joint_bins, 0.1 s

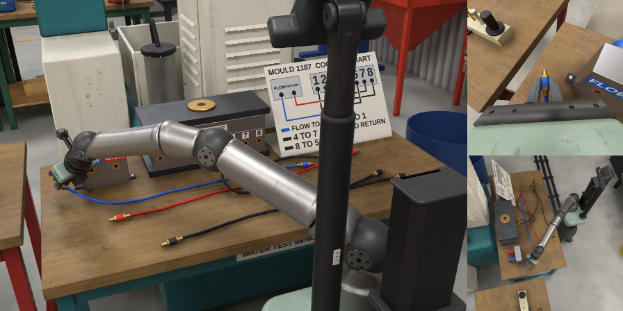R joints -44 60 6 44 -23 34 25, 659 596 53, 57 39 -72, 56 -83 0, 17. Torso joints 418. Camera -698 524 774, 85 -28 -46, -32 -95 -3

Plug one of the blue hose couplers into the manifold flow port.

118 120 112 143 124 127 154 0 128
